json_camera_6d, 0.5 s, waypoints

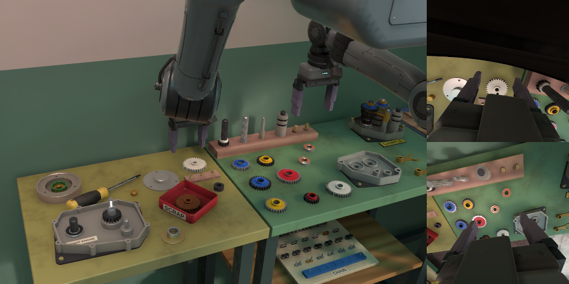R 263 -91 1249, -6 87 50, 91 -16 38, 94. L -70 5 1260, -10 81 58, 91 -16 39, 72. Base. Camera 682, 5 -87 -50
{"right": {"position": [0.263, -0.091, 1.249], "rotation": [-0.411, -0.473, 0.780, 0.910, -0.161, 0.382], "gripper": 0.094}, "left": {"position": [-0.070, 0.005, 1.260], "rotation": [-0.407, -0.566, 0.717, 0.908, -0.163, 0.386], "gripper": 0.072}, "base": [0.000, 0.000, 0.000]}

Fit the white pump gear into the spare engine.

{"right": {"position": [0.264, -0.091, 1.249], "rotation": [-0.411, -0.472, 0.780, 0.910, -0.161, 0.382], "gripper": 0.094}, "left": {"position": [-0.048, 0.028, 1.233], "rotation": [-0.416, -0.472, 0.777, 0.907, -0.161, 0.388], "gripper": 0.072}, "base": [0.000, 0.000, 0.000]}
